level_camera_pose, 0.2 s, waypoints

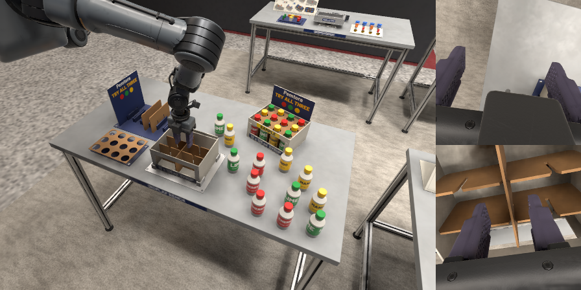R -130 703 765, 0 100 0, 91 0 -42, 44. L -489 541 1456, 4 100 5, 92 -2 -38, 94. Base. Camera 826, 1 68 73, 100 -1 0
R468676441500600500591500458044 L378635614504600505592498462094 B500500500

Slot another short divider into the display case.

R466665444500600500591500458044
